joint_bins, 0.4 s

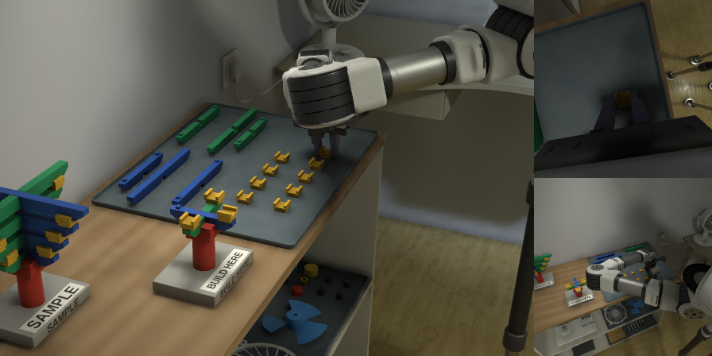R joints -28 85 108 122 98 56 18, 531 -293 22, -14 -35 -93, -92 38 -1, 25. Torso joints 678. Base. Camera 647 1374 814, 0 -89 -46, -100 -1 1

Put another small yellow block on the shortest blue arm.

123 134 121 133 121 131 126 0 128 128 128 128
